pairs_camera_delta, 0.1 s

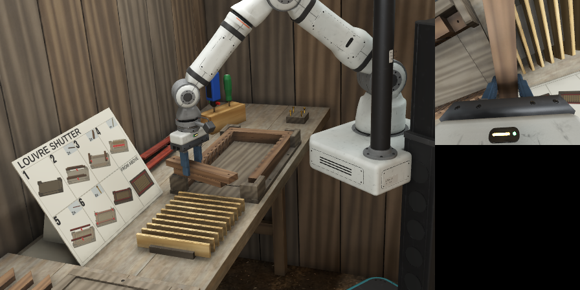R -72 67 1688, 7 93 37, -65 32 -69, 39. Base. Camera 769, -7 -93 -36

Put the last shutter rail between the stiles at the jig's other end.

position x=+21 y=-7 z=+25 rotation rx=-0.7 ry=-8.8 rz=-3.4 grip=-10 | base forward=+0 left=+0 turn_left=+0.0
